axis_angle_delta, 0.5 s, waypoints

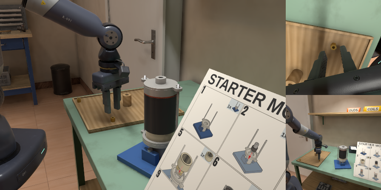R 409 123 57, 0 0 -100, -57 -82 0, 30. Camera 577 -656 394, -9 93 -35, 100 9 -1

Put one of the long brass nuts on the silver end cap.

position: 0.0 -0.1 -3.0; rotation: -0.59 0.80 0.06 0.1; gripper: 2.4
